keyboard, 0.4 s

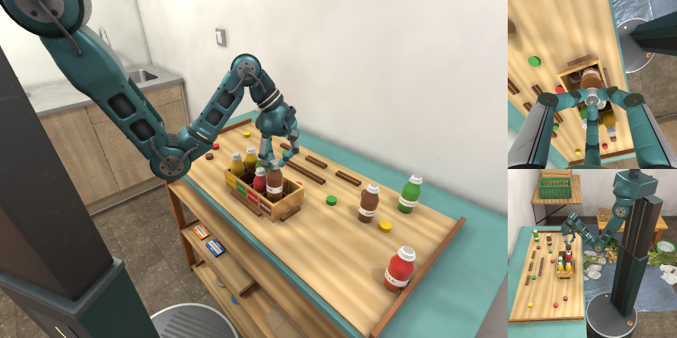R 40 385 589, -2 100 0, -98 -2 18, 19, tips 0 -17 151, 15 8 152, -16 9 152. Base. Camera 577, -2 57 82, 100 4 0

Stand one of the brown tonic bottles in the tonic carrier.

> a1 f44 x15 middle 0 -1 0
